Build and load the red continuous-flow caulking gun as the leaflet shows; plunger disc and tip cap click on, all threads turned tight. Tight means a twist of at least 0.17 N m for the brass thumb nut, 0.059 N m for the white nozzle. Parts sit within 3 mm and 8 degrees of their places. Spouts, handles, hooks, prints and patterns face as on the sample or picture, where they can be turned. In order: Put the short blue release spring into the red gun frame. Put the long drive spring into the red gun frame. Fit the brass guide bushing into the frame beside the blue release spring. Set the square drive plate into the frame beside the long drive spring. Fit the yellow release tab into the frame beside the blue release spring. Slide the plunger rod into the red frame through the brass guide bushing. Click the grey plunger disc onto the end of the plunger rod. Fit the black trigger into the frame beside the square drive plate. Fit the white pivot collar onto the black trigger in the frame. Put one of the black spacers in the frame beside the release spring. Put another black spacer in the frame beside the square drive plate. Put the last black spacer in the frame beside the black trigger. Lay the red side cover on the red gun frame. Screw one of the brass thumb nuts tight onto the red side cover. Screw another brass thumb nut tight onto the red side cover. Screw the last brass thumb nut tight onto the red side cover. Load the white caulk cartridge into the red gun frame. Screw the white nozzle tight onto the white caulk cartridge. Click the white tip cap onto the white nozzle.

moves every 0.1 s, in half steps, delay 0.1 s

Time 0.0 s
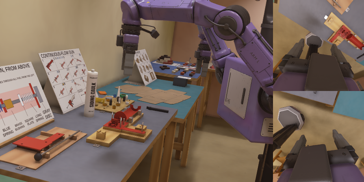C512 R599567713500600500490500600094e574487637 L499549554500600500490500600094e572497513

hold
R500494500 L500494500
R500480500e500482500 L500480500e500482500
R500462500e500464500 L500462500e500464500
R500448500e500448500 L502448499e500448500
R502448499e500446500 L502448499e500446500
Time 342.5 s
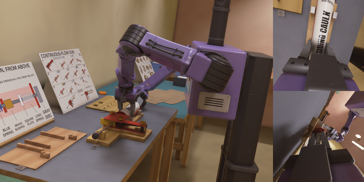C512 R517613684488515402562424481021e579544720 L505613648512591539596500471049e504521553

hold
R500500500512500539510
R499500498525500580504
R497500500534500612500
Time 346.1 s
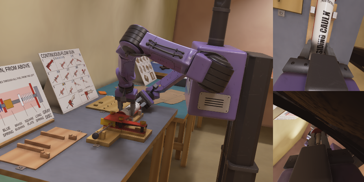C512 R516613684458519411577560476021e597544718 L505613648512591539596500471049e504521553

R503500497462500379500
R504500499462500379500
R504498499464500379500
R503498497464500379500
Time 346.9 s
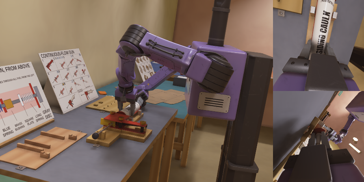C512 R517613683488516402566428480021e580544720 L505613648512591539596500471049e504521553

hold
hold
R500500500512500539510
R500500500525500580504
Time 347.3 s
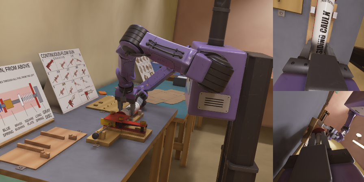C512 R517613683488515402562424481021e579544720 L505613648512591539596500471049e504521553

R498502501535500611500
R498500501537500620500
R497500500538500621500
R496500501537500623500
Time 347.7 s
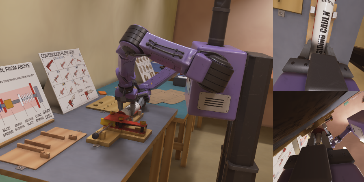C512 R517613683478522405591470472025e588543720 L505613648512591539596500471049e504521553

R497500500537500623500
R498500501538500621500e535502495
R497498500538500621500
R498498501534500607492
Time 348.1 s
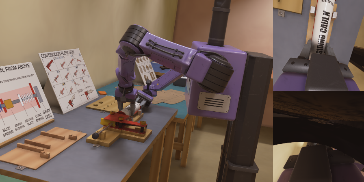C512 R516613683462521410586543474025e596544718 L505613648512591539596500471049e504521553

R498498501512500539500
R500500500487500459500
R502500499468500399500
R503500497462500376500
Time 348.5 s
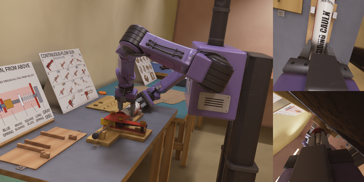C512 R516613683456517412567571479021e598544718 L505613648512591539596500471049e504521553

R503500497460500370500
R503500497461500369500
R503498497461500369500
R503498497461500369500
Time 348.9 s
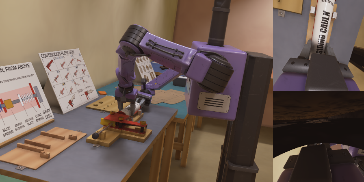C512 R516613683469523408595511471021e592543719 L505613648512591539596500471049e504521553

R503498497461500369500
R503498497465500383510
R502498499486500455504
R502500499512500537500
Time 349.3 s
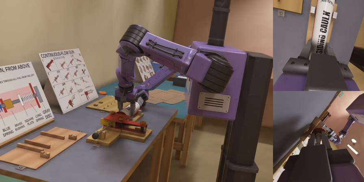C512 R517613683487516402568429480031e580544720 L505613648512591539596500471049e504521553

R500502500532502601500
R498500501539502626500
R496500501540500630500
R496500501540500630500
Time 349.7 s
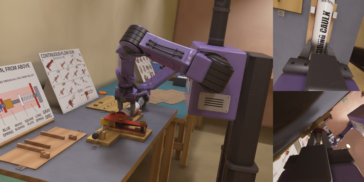C512 R517613683480521404588460473025e586543720 L505613648512591539596500471049e504521553

R496500501542500632500
R498500501542500632500e542500494
R498498501542500632500
R498498501536500616475
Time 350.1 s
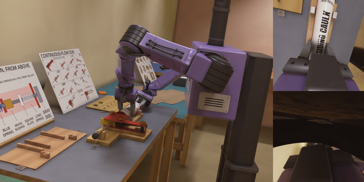C512 R516613683462521410588540473025e596544719 L505613648512591539596500471049e504521553

R499498498514500548500
R499500498490500469500
R502500499472500406500
R503500497464500384500
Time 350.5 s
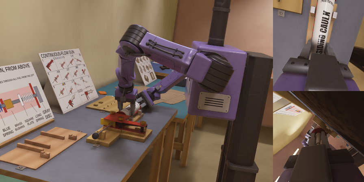C512 R516613683455516412566572480021e598544718 L505613648512591539596500471049e504521553

R503500497463500377500
R503500497462500379500
R503498497463500377500
R503498497463500377500
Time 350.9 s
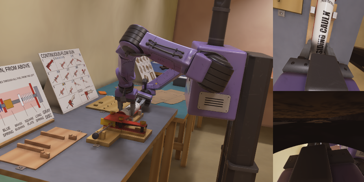C512 R516613683470523407595507471021e593543719 L505613648512591539596500471049e504521553

R503498497464500379500
R503498497465500386500
R503498497476500418500
R500498497487500456500
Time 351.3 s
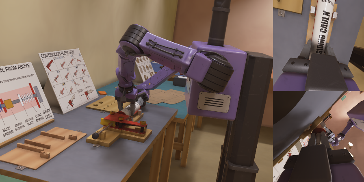C512 R517613683485518403575438477021e582544720 L505613648512591539596500471049e504521553

hold
hold
hold
R502500499500500497510
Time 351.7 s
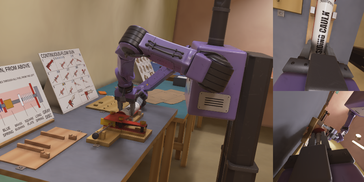C512 R517613683488515402563424481021e579544720 L505612648513591539596499470048e504522553

R502500499500500497506
R500500500
R495496504
R489488509
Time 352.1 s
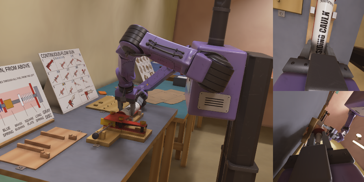C512 R517613683489515402562424481027e579544720 L505612648512591540595500470048e504521553

R484478518
R479468528503500500500
R478462536510498500500
R480462542518494500500
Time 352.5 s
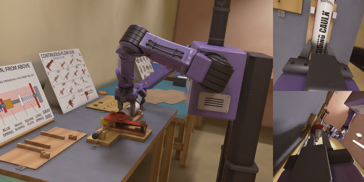C512 R515610686489515402562424481027e579544720 L505612648512591540595500470048e504521553

R486466546527490501500
R490476547534488500500
R492482550538486499500
R494488549540486501492
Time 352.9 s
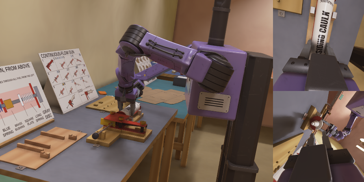C512 R512604693493529404563427473027e581542720 L505612648512591540595500470048e504521553

R492490550540484501500
R492492550541486500500
R492494553541484500500
R492496553543486501500
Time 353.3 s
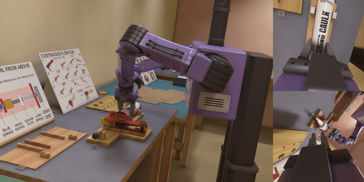C512 R511602702501550414566435463019e581541720 L505612648512591540595500470048e504521553

R494496552543484501500
R494496552543484501500
R494498552541484500500
R492498553541486500500
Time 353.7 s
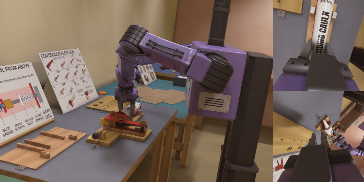C512 R510602711508570429570445453019e580539720 L505612648512591540595500470048e504521553

R492500553541486500500
R492500553543486501500
R492502553543484501500
R492502553543484501500
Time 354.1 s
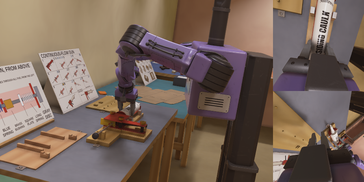C512 R509602720513585449574457448019e578538720 L505612648512591540595500470048e504521553

R492504553541484500500
R492504553541486500500
R492504553543486501500
R492506553543486501500
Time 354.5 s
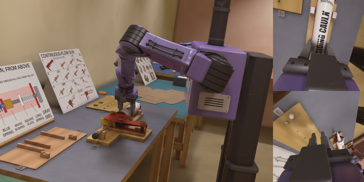C512 R507602730517595473579471446019e577537720 L505612648512591540595500470048e504521553

R494506552543484501500
R494508552541484500500
R492510550541484500500
R492512550541486500500
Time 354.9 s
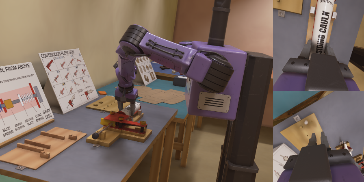C512 R506603739518598499584484447019e577536720 L505612648512591540595500470048e504521553

R493518548540486501500
R494522546535488502500
R495524535527490501500
R498520525e498508501
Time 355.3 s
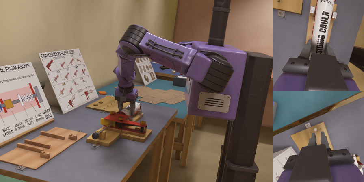C512 R505606747517596523588496452019e576537720 L505612648512591540595500470048e504521553

R499514514508498501500e496506501
Re498506501
hold
hold
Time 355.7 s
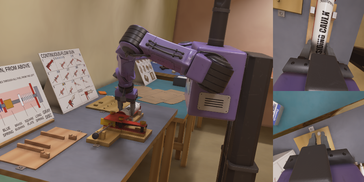C512 R504609751516594530589500454019e576538720 L505612648512591539595500470048e504521553

hold
R502506499
R502516499
R502532499
R500542500
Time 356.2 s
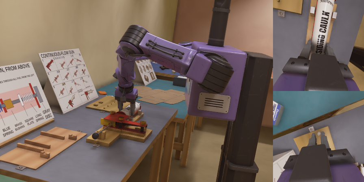C512 R504610751516594530589500454019e576538720 L505612648512591539595500470048e504521553

R500544500
R500538500
R502526499
R500514500
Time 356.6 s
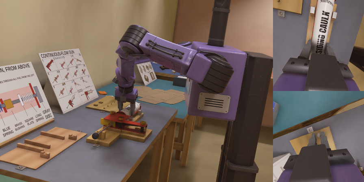C512 R504617751516594530589500454019e574538719 L505612648512591539595500470048e504521553

hold
hold
hold
R502500499500500500481
